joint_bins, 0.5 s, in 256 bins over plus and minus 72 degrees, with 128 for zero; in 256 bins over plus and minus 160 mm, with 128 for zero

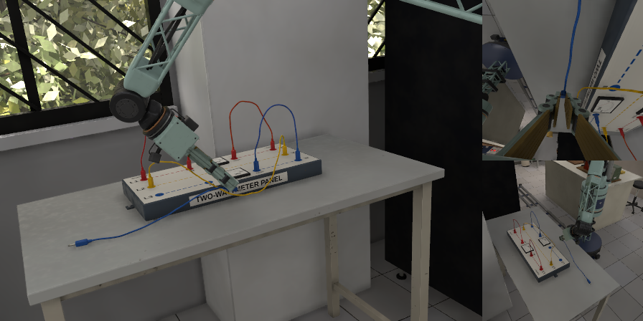R joints 50 63 75 -29 75 -27, 425 -708 88, -65 4 -76, -11 -99 3, 11. Torso joints 221. Camera 895 408 521, -40 -87 -30, -89 44 -9

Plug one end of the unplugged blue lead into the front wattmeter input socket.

138 112 147 144 91 117 0 128
